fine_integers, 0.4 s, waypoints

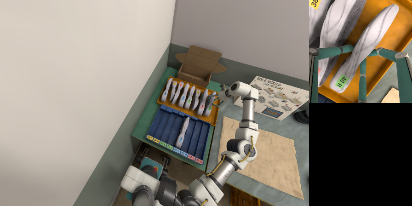R 812 -269 72, 12 16 -98, 4 -99 -15, 21, tips 0 -25 198, 7 11 196, -7 11 196. Base. Camera 229 18 904, 39 19 -90, 41 -91 -1
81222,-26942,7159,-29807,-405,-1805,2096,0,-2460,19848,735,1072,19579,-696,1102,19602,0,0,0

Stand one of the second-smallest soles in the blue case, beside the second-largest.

79760,-26986,15448,-29872,-413,-1849,628,0,-420,19276,-270,-326,19082,358,-277,19045,5,-10,1
